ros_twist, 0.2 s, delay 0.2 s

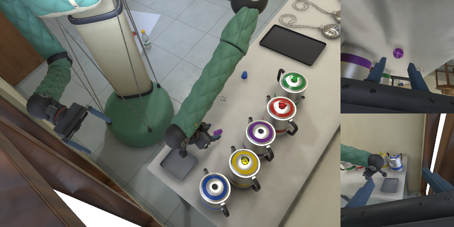R 668 116 281, 49 82 -30, 86 -51 5, 110. L 611 489 53, -33 61 -72, -88 -47 0, 50. Camera 1045 438 981, -51 -10 -86, 9 98 -16

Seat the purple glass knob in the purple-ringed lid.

right_twist: {linear: {x: 0.000, y: 0.000, z: 0.000}, angular: {x: 0.00, y: 0.00, z: 0.00}}
right_gripper: {position: 0.110}
left_twist: {linear: {x: -0.008, y: 0.017, z: -0.047}, angular: {x: 0.00, y: 0.00, z: 0.00}}
left_gripper: {position: 0.046}
